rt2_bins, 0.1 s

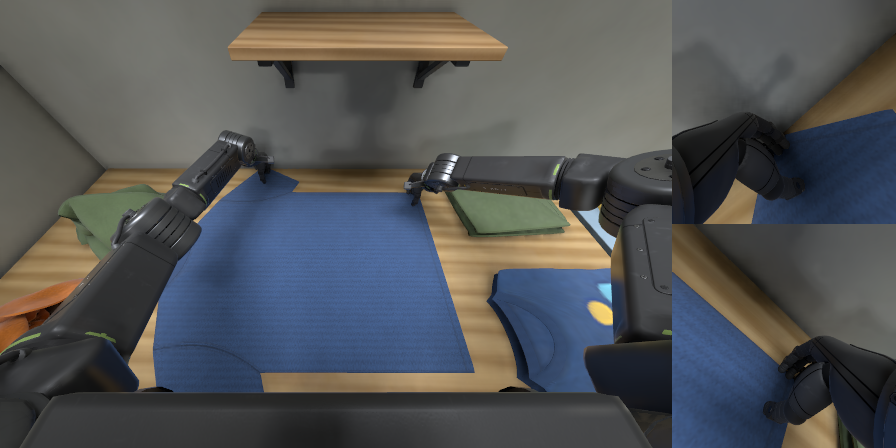R 630 -240 13, 0 0 -100, 100 0 0, 39, tips 12 13 104, 18 65 105, 3 65 105, -10 65 102, -23 67 92. L 735 242 14, 0 0 -100, -100 0 0, 39, tips 12 -13 105, 18 -65 105, 3 -65 105, -10 -65 102, -23 -67 92. Base. Head 0 52. Camera 128 0 522, 61 0 -79, 0 -100 0

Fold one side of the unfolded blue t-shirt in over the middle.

0 127 128 128 128 128 128 161 128 128 128 128 128 128 128 128 128 128 127 128 128 127 128 127 128 128 128 128 128 159 128 128 128 128 128 128 128 128 128 128 129 128 128 129 128 128 128 128 128 128
